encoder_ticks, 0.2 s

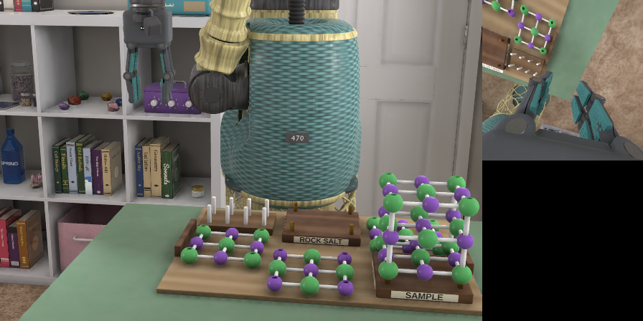R joints 164 -13 -21 105 20 -65 -24, 653 -306 282, 0 0 -100, -4 -100 0, 46. Torso joints 457. Camera 1872 -120 490, -96 -1 -27, -2 100 1
3911,1899,1804,3245,2270,1305,1773,46,457

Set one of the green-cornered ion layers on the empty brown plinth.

3877,1884,1828,3252,2299,1343,1796,46,457
